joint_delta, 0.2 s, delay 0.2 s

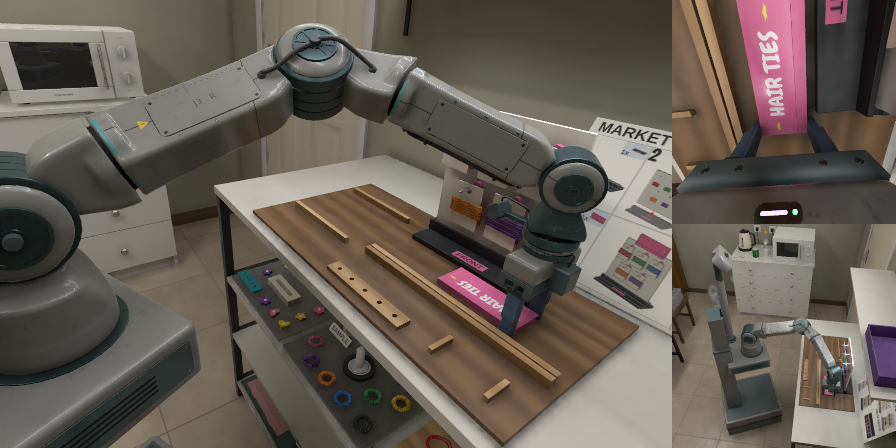R joints 22 66 -58 72 -124 -71 33, 466 -491 22, 1 0 -100, 91 -41 1, 62. Torso joints 457. Base. Camera -79 -477 409, 76 45 -47, 53 -85 5

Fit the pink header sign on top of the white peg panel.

R488461489529501493500494 B500500500
